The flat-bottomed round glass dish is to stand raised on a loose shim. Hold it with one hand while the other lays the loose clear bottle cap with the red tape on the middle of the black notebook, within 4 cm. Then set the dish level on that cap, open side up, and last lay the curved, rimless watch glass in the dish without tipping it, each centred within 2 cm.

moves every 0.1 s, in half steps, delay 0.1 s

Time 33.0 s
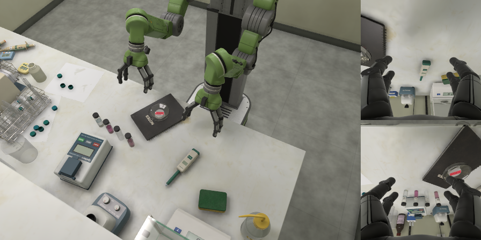C557 R441696426482592465589500454105t518439647i518560647m482561647r482439646e480684503 L510703378478591466584500445120t518568647i518432647m482432647r482568647e557694450

R445494561502518499500
R459496546501514502500
R476496527501508502500
hold
hold
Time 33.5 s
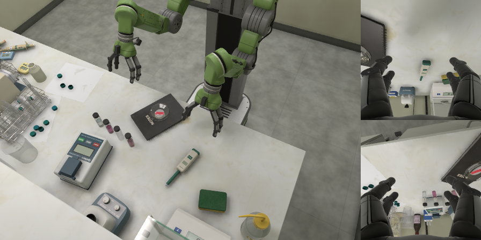C557 R429695438478592467582500443105t518439647i518560647m482561647r482439646e478684510 L510703378478591466584500445120t518568647i518432647m482432647r482568647e557694450

hold
R501498502
hold
hold
hold
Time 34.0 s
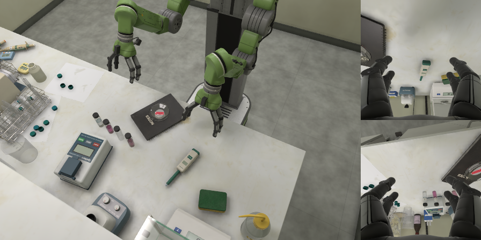C557 R429695438478592468582500443105t518439647i518560647m482561647r482439646e478684509 L510703378478591466584500445120t518568647i518432647m482432647r482568647e557694450

hold
hold
hold
hold
